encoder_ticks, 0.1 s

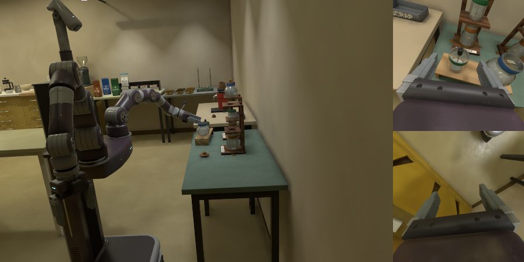R joints 77 15 19 107 0 39 -46, 139 -535 849, 0 0 -100, 52 85 0, 94. L joints 66 60 24 45 -95 -57 -122, 483 672 823, 92 -1 -40, 0 -100 1, 94. Torso joints 571. Base. Camera 582 -1294 1303, -6 96 -27, 100 4 -8
2928,2217,2264,3264,2052,2497,1523,94,2795,2729,2319,2565,966,1397,660,94,571,0,0,2048

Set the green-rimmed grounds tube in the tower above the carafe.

2928,2217,2264,3264,2052,2497,1523,94,2806,2748,2336,2552,1012,1368,611,94,571,0,0,2048
